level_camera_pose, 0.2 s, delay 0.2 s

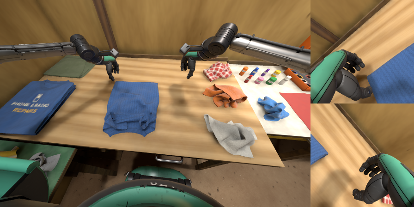R 148 320 429, -1 100 5, -23 -5 97, 45, tips 15 17 124, 21 77 125, 4 77 125, -13 78 122, -28 80 109. L -231 366 473, 0 100 -1, -10 -1 -99, 51, tips 15 -14 125, 21 -80 125, 4 -79 125, -13 -80 122, -27 -82 109. Base. Head 6 46. Camera 1281, -1 80 60, 100 1 0
R537580357499600505477495597045t500500500i500500500m500500500r500500500l500500500 L442591368500600499490499401051t500500500i500500500m500500500r500500500l500500500 B500500500 E500500

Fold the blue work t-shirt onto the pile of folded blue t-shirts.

R523586362499600502482498598046 L442594369499600497490497401043t500498500i500503500m500502500r500502500l500501500
